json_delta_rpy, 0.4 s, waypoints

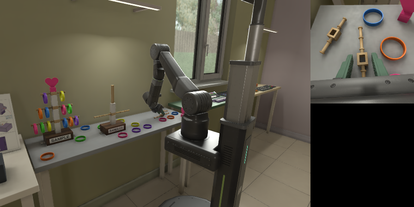R 534 -295 30, 0 -71 -70, -100 1 0, 40. Base. Camera -394 853 522, 63 -73 -27, -75 -66 3

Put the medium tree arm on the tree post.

{"arm": {"position": {"x": 0.1, "y": -4.7, "z": -12.4}, "rotation": {"roll": -0.1, "pitch": -0.2, "yaw": -0.1}}}
